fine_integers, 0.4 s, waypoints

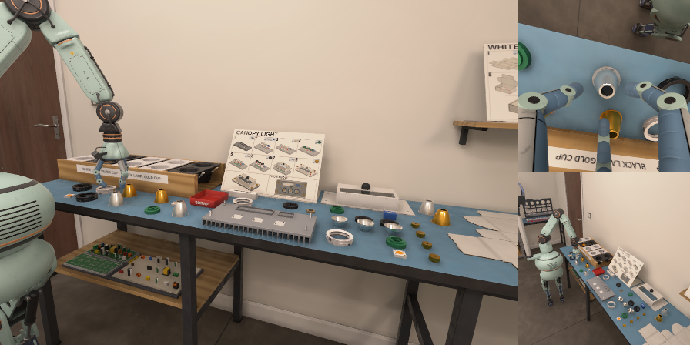R -282 -301 882, 0 0 -100, 96 -29 0, 62, tips 0 -39 147, 33 19 147, -34 19 147. Base. Camera -1078 423 1150, 32 -92 -22, -94 -33 3
-28213,-30130,88198,25189,18741,38,6150,0,-3887,14657,3338,1923,14677,-3362,1948,14673,0,0,0

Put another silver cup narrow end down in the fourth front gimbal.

-27915,-30005,86342,25306,18489,10,5384,0,-3487,14557,2838,1623,14577,-2862,1648,14573,-20,-1,0
